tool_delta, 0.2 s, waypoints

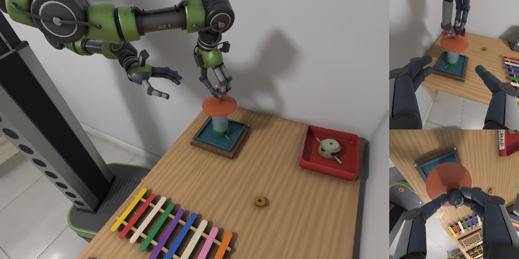R 22 400 593, 16 97 -18, 68 -24 -69, 22, tips 0 -19 144, 12 20 146, -12 20 146. L -132 399 647, 86 41 -31, -33 -1 -94, 82, tips 0 50 145, 12 -49 147, -12 -49 146. Base. Camera 606, -9 68 73, 99 13 0

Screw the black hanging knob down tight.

R502501500501484569485t500527487i500478491m500478491 L500500500500500500501t500500500i500500500m500500500 B500500500
